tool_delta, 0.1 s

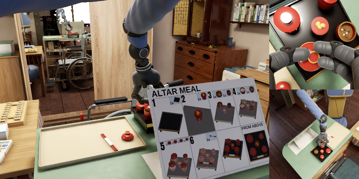R 75 385 941, 22 92 32, 96 -14 -25, 9, tips 0 -19 159, 15 8 159, -15 17 161. Base. Camera 502, 0 33 95, 100 0 0

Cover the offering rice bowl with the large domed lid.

R502501504500500500491t500503499i500500500m500495498 B500500500
